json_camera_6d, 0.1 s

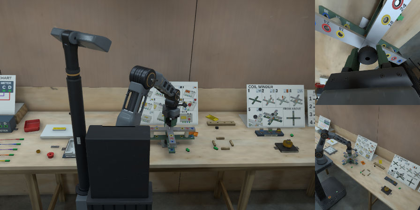R 77 105 1632, -3 89 45, 69 35 -64, 44. Base. Camera 978, 4 -89 -45
{"arm": {"position": [0.077, 0.105, 1.632], "rotation": [0.725, -0.290, 0.625, 0.688, 0.350, -0.636], "gripper": 0.044}, "base": [0.000, 0.000, 0.000]}

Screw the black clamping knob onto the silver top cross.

{"arm": {"position": [0.076, 0.113, 1.636], "rotation": [0.725, -0.290, 0.625, 0.688, 0.350, -0.636], "gripper": 0.034}, "base": [0.000, 0.000, 0.000]}
